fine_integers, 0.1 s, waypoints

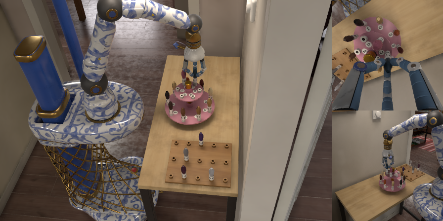R 458 163 1028, 0 0 -100, 83 56 0, 14, tips 0 -14 146, 13 7 146, -13 7 146. Base. Camera 601 -1028 2070, -16 67 -73, 99 15 -9
45761,16311,102767,14767,27718,55,1354,0,-1443,14608,1297,726,14586,-1341,676,14615,0,0,0

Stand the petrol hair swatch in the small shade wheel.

45761,16311,102167,14769,27718,57,36,0,-1243,14508,1097,626,14486,-1041,576,14515,0,21,1
